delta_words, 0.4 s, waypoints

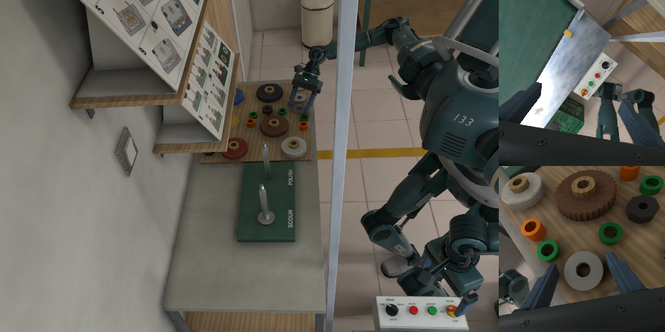R 70 1080 1281, -41 71 -58, -81 1 59, 68. L 320 894 413, 0 100 0, -31 0 95, 110. Base. Camera 1906, -9 74 67, 99 12 0

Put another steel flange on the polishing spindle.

R right 0 tipaway 1 close 25 L right 0 B500500500
